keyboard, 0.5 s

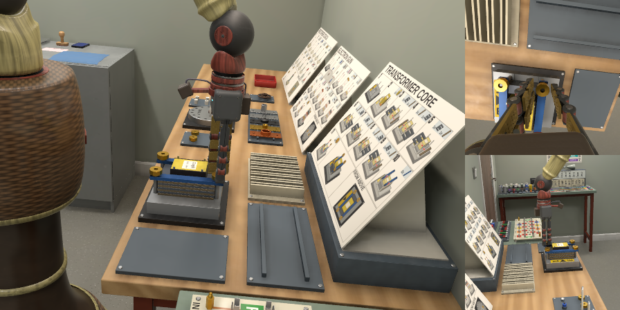R 7 396 808, -1 100 0, 12 0 -99, 32. Base. Camera 498, 4 41 91, 100 -9 0

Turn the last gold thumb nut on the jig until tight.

> a1 x17
